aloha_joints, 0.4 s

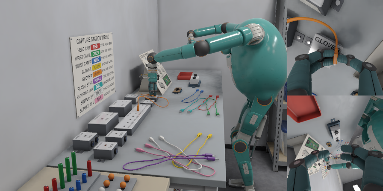R joints 60 89 -56 91 -36 78 18, 415 -309 1002, -12 74 -67, -97 7 25, 25, tips 0 -22 129, 12 20 130, -12 21 130. L joints 75 49 -67 49 -96 75 -49, 612 351 825, 6 -1 -100, 44 -90 3, 4, tips 0 12 128, 12 -9 130, -12 -10 129. Torso joints 477. Base. Camera 210 2142 1275, 24 -94 -24, -97 -24 -3
[1.309, 0.854, -1.169, 0.855, -1.672, 1.314, -0.857, 0.03, 0.000, 0.012, 0.128, 0.012, -0.009, 0.130, -0.012, -0.010, 0.129, 1.052, 1.549, -0.980, 1.581, -0.636, 1.368, 0.315, 0.20, 0.000, -0.022, 0.129, 0.012, 0.020, 0.130, -0.012, 0.021, 0.130, 0.477, 0.000, 0.000, 0.000]

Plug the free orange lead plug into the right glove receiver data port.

[1.320, 0.883, -1.165, 0.897, -1.668, 1.336, -0.839, 0.00, 0.000, 0.004, 0.124, 0.012, -0.002, 0.126, -0.012, -0.005, 0.126, 1.052, 1.549, -0.980, 1.581, -0.636, 1.368, 0.315, 0.20, 0.000, -0.023, 0.129, 0.012, 0.020, 0.130, -0.012, 0.021, 0.130, 0.477, 0.000, 0.000, 0.000]
